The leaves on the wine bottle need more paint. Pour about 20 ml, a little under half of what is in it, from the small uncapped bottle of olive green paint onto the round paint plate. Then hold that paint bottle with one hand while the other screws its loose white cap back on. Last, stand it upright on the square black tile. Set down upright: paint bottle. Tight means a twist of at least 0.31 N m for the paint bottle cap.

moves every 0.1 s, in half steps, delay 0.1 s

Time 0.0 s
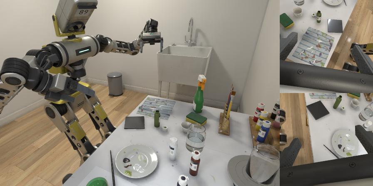C526 R445567384558564551581459459110e357575374 L515553502492563423401505515110e484565586

hold
R508506504502500499500
R518518511504502501493
R538534519511506501500
R556550530515508501494
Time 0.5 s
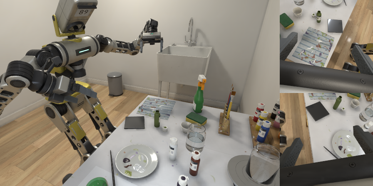C526 R448570385559563552581460457103e357575374 L515553501492563423401505515110e484565586

R569560537520508502500
R574566541522510503494
R579568542522512503500
R579568542521512502495
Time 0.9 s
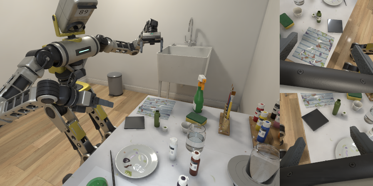C526 R463584394561556557578470446091e363580375 L515553501492563423401505515110e484565586

R579568542521510502500
R579568542521510502494
R579562542521512502500e558556538
R577554543520510502495e561550539
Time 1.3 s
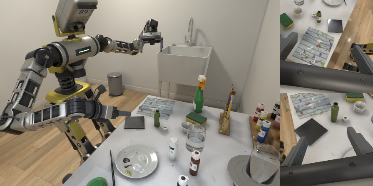C526 R480598403564547560574480436080e374591380 L515553501492563423401505515110e484565586

R577546543520510502500
R576542541520510502494
R574538539518510503500
R571534538518510503500
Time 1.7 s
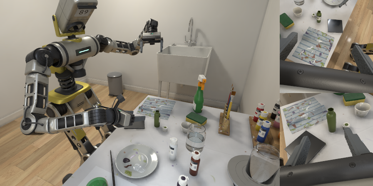C526 R496608412568539562570492429069e388600389 L515553502492563423401505515110e484565586

R558528532513508502500
R541522523509506501500
R521512512
R508504504
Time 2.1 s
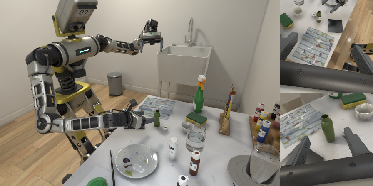C526 R508614419570535562566500425069e398604395 L515553501492563423401505515110e484565586

hold
R500500500502500499500
hold
hold
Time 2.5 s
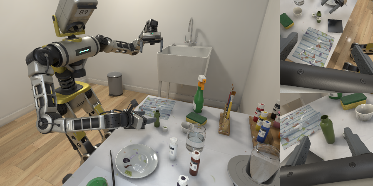C526 R508614419570534562566500425069e399604396 L515553502492563423401505515110e484565586

R503504503
R509512508
R517522513
R526532523500500500494
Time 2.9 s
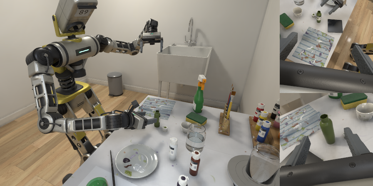C526 R509616420570534562566500425069e399605397 L515553501492563423401505515110e484565586

R532538528
R534534529498500501491
R532528528
R529520526
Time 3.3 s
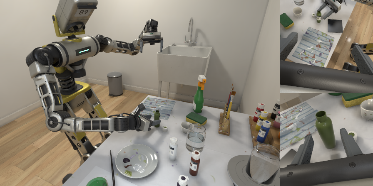C526 R516623426570534562566500425054e405606402 L515553501492563423401505515110e484565586

R524512522
R517508513
R509504508
R503502501500500500497
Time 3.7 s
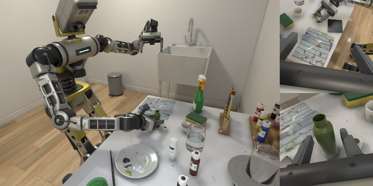C526 R521626430570534562566500425054e410605405 L515553501492563423401505515110e484565586

R500500500
R500500500500500500474
hold
hold
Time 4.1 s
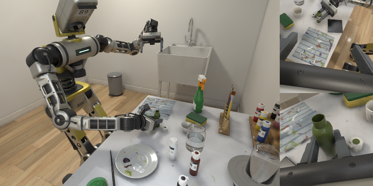C526 R521626430570534562566500425031e411605405 L515553501492563423401505515110e484565586

hold
R500500500500500500492
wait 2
R499488496
R496478489
R490466476497500499500
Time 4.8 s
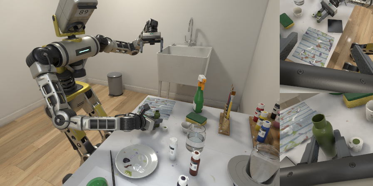C526 R521625430570535562566500425030e411605405 L515553501492563423401505515110e484565586

R485460461492502496500e484492478
R480468439484502495500e480490471
R476484424477502495500
R476494411473502494500
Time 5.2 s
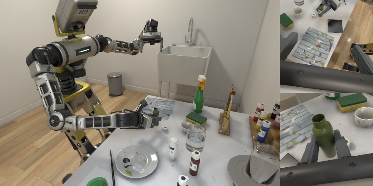C526 R518618422572537559566493425030e407603400 L515553502492563423401505515110e484565586

R475498409470502493500
R474502407470502491500
R474502405470502491500
R473504408470504491504
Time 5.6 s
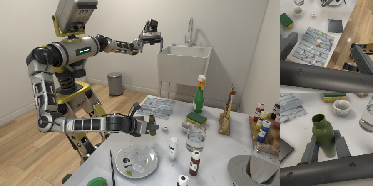C526 R512617402575545549563473427030e401600391 L515553502492563423401505515110e484565586

R473504410468504491500
R474506414466504492500
R477508415463504491500e477492486
R476510419461504489500e474496491
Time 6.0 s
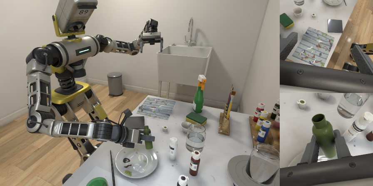C526 R507618382579550535559452435030e395596386 L515553501492563423401505515110e484565586

R476510424459504490500e474496491
R476510426462504491500
R478508431466504492500
R484506449473502494500
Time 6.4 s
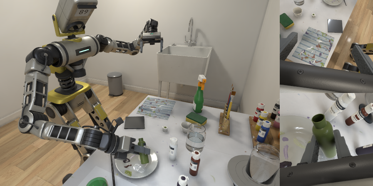C526 R502621365584552518553431451030e390595384 L515553501492563423401505515110e484565586

R490504468482502495500
R495502485491502497500
R498502494497500499500
hold
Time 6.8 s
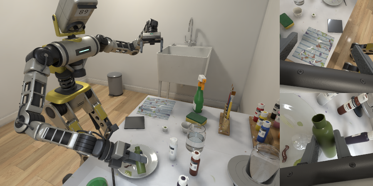C526 R499622356586550509550422461030e387595383 L515553501492563423401505515110e484565586

hold
hold
hold
hold
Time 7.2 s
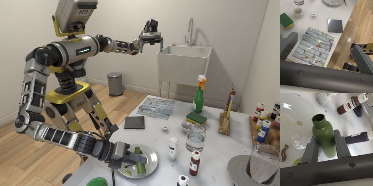C526 R499622356586550509550422461030e387595383 L515553501492563423401505515110e484565586

hold
hold
hold
hold
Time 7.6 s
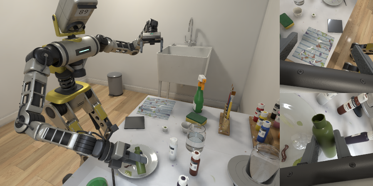C526 R499622356586550509550422461030e387595383 L515553501492563423401505515110e484565586

hold
hold
hold
hold
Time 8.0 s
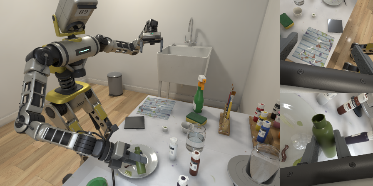C526 R499622356586550509550422461030e387595383 L515553501492563423401505515110e484565586

hold
hold
hold
hold
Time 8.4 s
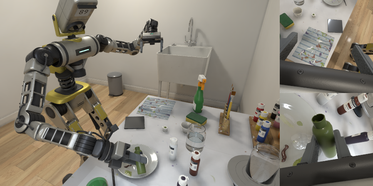C526 R499622356586550509550422461030e387595383 L515553501492563423401505515110e484565586

hold
hold
hold
hold
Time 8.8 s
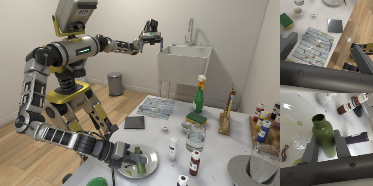C526 R499622356586550509550422461030e387595383 L515553501492563423401505515110e484565586

hold
hold
hold
hold
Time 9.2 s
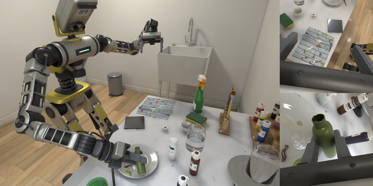C526 R499622356586550509550422461030e387595383 L515553501492563423401505515110e484565586

hold
hold
hold
hold
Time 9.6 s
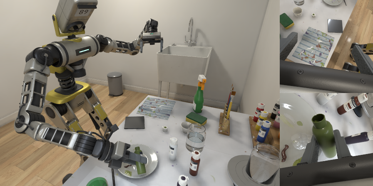C526 R499622356586550509550422461030e387595383 L515553501492563423401505515110e484565586

hold
R500500500496500499500
R501502497489500497500
R501506496477500495500
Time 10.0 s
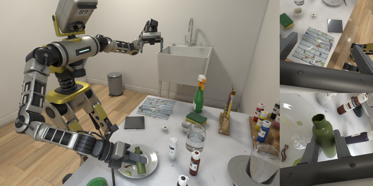C526 R499622356586550509550422462030e387595383 L515553501492563423401505515110e484565586

R501508496470500493500
R501508496466500492500
R503506495464500493500
R501502496464500493500
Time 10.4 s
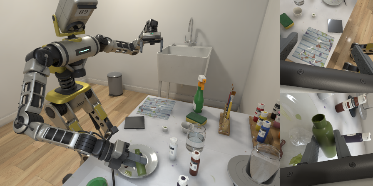C526 R499623355588547499545413480030e384596384 L515553501492563423401505515110e484565586

R501496497466500492500
R499494498473500494500
R500494500482500495500
R500496500
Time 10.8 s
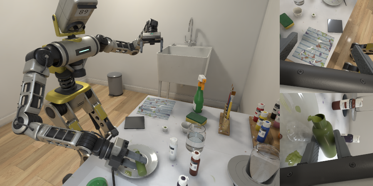C526 R499623355591540488541409502030e382598386 L515553501492563423401505515110e484565586

R500498500498500501500
R500500500
hold
hold
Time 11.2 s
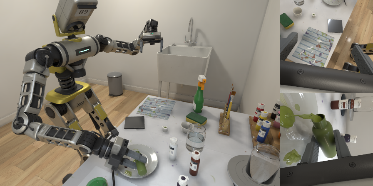C526 R499623354591539486540409506030e381598386 L515553501492563423401505515110e484565586

hold
hold
hold
hold
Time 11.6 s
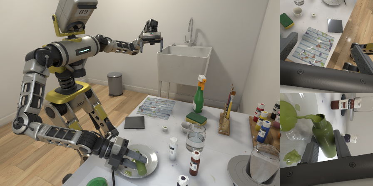C526 R499623354591539486540409505030e382598386 L515553501492563423401505515110e484565586

hold
hold
hold
hold
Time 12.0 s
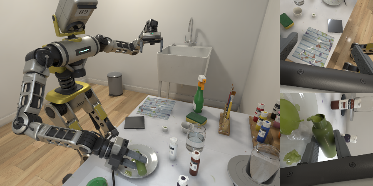C526 R500623355591539486540409505030e382598386 L515553501492563423401505515110e484565586

hold
hold
hold
hold
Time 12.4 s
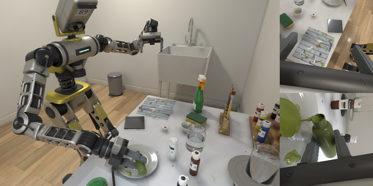C526 R500623355591539486540409505030e382598386 L515553501492563423401505515110e484565586

hold
hold
hold
hold
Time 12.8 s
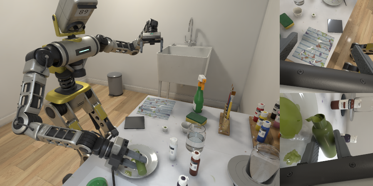C526 R499623355591539486540409505030e382598386 L515553501492563423401505515110e484565586

hold
hold
hold
hold
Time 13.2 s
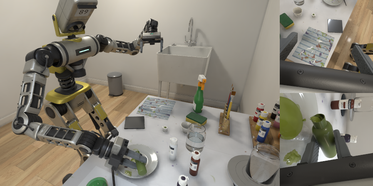C526 R499623355591539486540409505030e382598386 L515553501492563423401505515110e484565586

hold
R500502500509500501500
R501506502520500504500
R499504503533500506500
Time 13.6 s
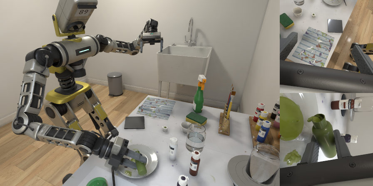C526 R500623355591540487541409503030e382598386 L515553501492563423401505515110e484565586

R499500504543500509500
R498494507550500511500
R499488509552500511500
R497486511552500511500
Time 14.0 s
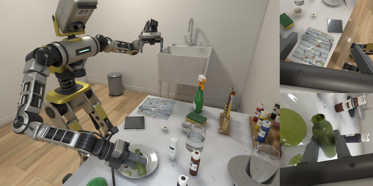C526 R499623356588548501546415475030e385596384 L515553501492563423401505515110e484565586

R496486514552500513500e526494496
R497488516552500513500e527494498
R497490518552500511500
R497490518549500509500
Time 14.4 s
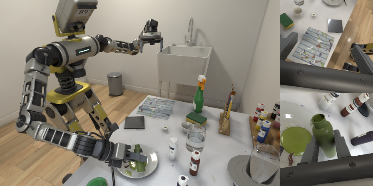C526 R499620359583551521553436445030e390594382 L515553502492563423401505515110e484565586

R497492518545500509500
R496494514536500507500
R497496509523500505500
R499498504511500503500
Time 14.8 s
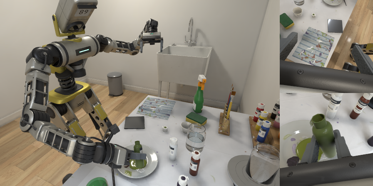C526 R498618362580547538557461427030e394592382 L515553501492563423401505515110e484565586

hold
hold
hold
hold
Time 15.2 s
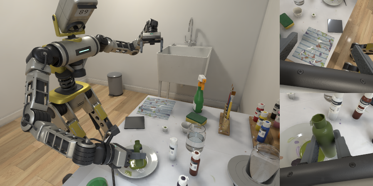C526 R498618363579546540557466426030e395592382 L515553501492563423401505515110e484565586

hold
hold
hold
hold
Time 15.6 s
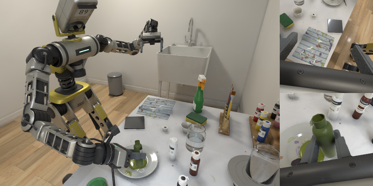C526 R498618363579546540557466426030e395592382 L515553501492563423401505515110e484565586

hold
hold
hold
hold
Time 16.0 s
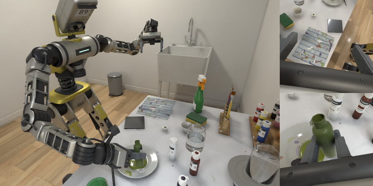C526 R498618363579546540557466426030e395592382 L515553501492563423401505515110e484565586

hold
hold
hold
hold
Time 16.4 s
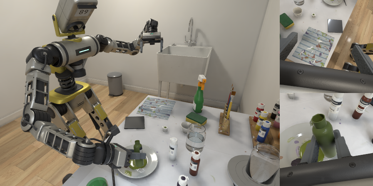C526 R498618363579546540557466426030e395592382 L515553501492563423401505515110e484565586

hold
hold
hold
hold
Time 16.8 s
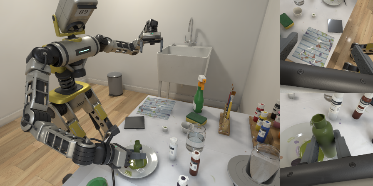C526 R498618363579546540557466426030e395592382 L515553501492563423401505515110e484565586

hold
hold
hold
hold
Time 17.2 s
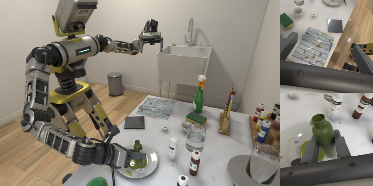C526 R498618363579546540557466426030e395592382 L515553501492563423401505515110e484565586

hold
hold
R496498508498498501490 L501510485503496501500
R490496520497496503500 L504522467504490501490
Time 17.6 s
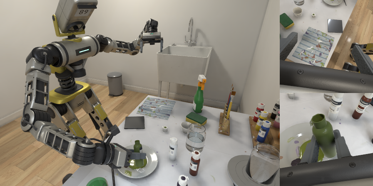C526 R498618363579546540557466426030e395592382 L515553501492563423401505515110e484565586

R482494535494494506500 L507536443507484502500
R477490547492492507500 L509548424509478503484
R473488555490492507500 L511558408512474505500
R472486557490490507500 L511562404512470505492
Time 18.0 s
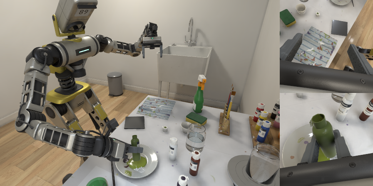C526 R494617370576551541562464430029e389592381 L516560490499567426400503504092e488568580

R472486557488490508500 L513562403512470505500
R472488557489490510500 L513562403512472505492
R472490557490490509500 L512564406512472505500
R472492555490490507500 L511566410511472503493
